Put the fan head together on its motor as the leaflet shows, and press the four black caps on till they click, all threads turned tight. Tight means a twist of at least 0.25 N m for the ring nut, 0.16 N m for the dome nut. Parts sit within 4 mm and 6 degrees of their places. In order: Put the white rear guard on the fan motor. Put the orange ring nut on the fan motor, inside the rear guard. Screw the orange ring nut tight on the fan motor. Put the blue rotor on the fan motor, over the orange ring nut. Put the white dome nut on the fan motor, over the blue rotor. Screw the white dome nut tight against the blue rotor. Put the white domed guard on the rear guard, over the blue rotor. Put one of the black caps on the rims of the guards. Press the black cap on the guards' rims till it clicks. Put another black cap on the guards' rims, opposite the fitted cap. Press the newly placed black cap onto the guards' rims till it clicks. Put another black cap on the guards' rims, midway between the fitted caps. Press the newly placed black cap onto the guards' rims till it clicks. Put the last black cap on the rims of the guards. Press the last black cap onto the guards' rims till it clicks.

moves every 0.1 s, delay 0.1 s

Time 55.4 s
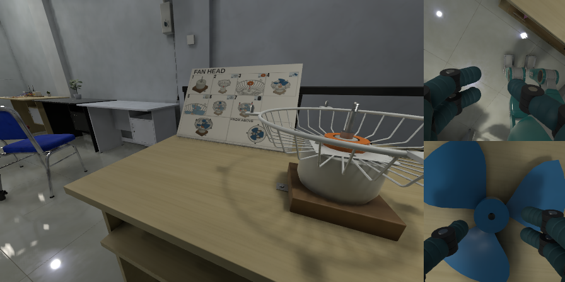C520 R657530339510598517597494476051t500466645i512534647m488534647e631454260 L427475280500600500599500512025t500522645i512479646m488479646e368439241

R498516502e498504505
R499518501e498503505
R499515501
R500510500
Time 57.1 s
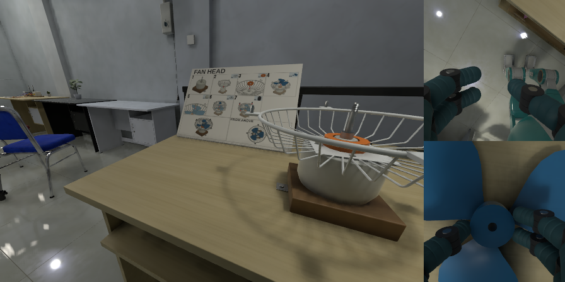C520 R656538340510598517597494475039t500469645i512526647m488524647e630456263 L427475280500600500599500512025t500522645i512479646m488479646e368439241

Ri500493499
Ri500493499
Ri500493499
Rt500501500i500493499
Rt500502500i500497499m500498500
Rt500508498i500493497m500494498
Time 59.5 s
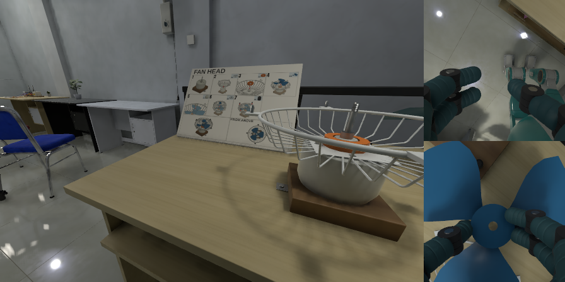C520 R627506328501598521594492533032t500472645i512518646m488523646e632439242 L427475280500600500599500512025t500522645i512479646m488479646e368439241

R454482483500479501500
R454483483500479500500
R453484482500478500500
R453485482500478501500
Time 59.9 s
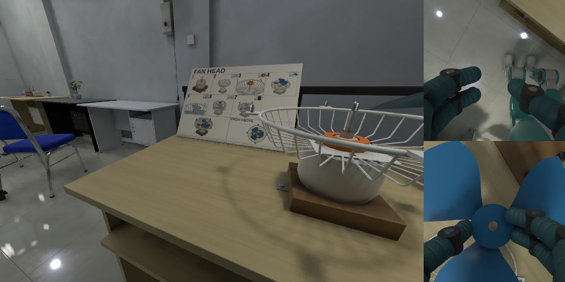C520 R607498320495598521579491561032t500472645i512518646m488523646e632438237 L427474281500600500599500512025t500522645i512479646m488479646e368438241

R453486482500479501500
R452488482500479500500
R452489482500479500500
R452491482500479501500
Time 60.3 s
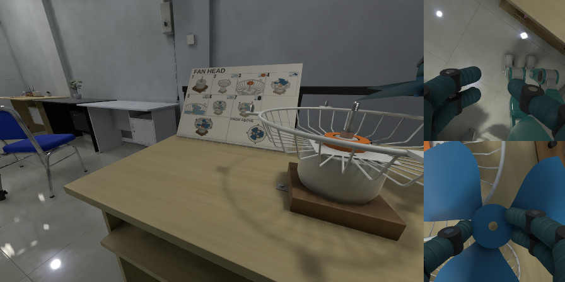C520 R586492312488598519555491583032t500472645i512518646m488523646e632438238 L427475281500600500599500512025t500522645i512479646m488479646e368438241

R453493482500480501500
R458497484500482501500
R464500486500484501500
R476504491500488500500t500513497i500493498
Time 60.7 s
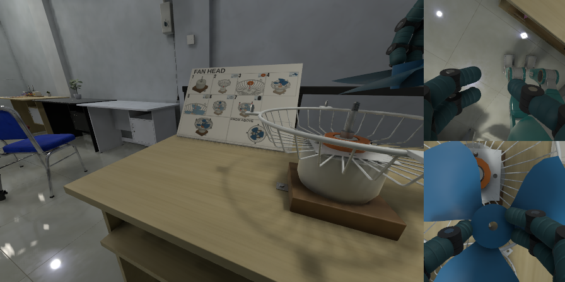C520 R566490305483597515529490595032t500472645i512518646m488523646e631440247 L427475281500600500599500512025t500522645i512479646m488479646e368438241

R487506496500493500500
R495504498
hold
R500500500
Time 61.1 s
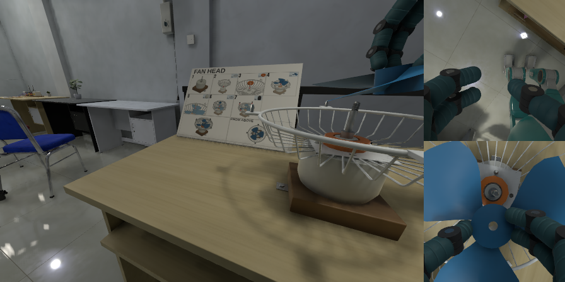C520 R559491302482597513517490598032t500472645i512518646m488523646e630441252 L427475281500600500599500512025t500522645i512479646m488479646e368438241

hold
hold
hold
R499500501501500502500
R497500502502499503500
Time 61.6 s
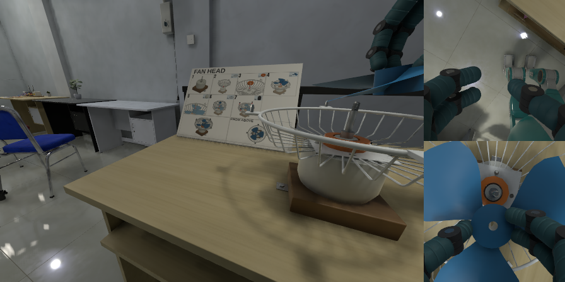C520 R558491302481597513517490598032t500472645i512518646m488523646e630441252 L427475281500600500599500512025t500522645i512479646m488479646e368438241

R495500502502499504500
R493500503503500505500
R493501504503500506500
R493501504503499507500
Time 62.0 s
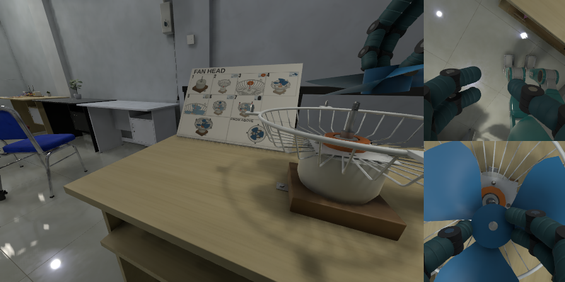C520 R556492304475595517517488598032t500472645i512518646m488523646e630441250 L427475281500600500599500512025t500522645i512479646m488479646e368438241

R493501504504499507500
R493502504504499506500
R495503502502499504500
R497504501501500503500
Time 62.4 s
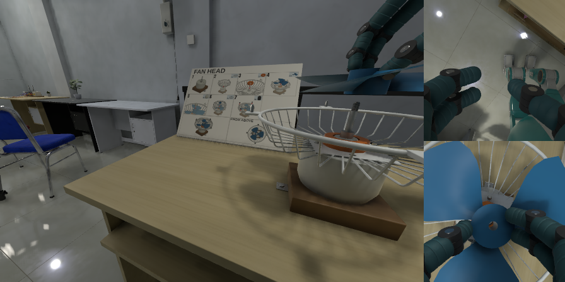C520 R553492305466592521517484597032t500472645i512518646m488523646e631440247 L427475281500600500599500512025t500522645i512479646m488479646e368438241

R499506501
R500507500
R500505499
R500503500
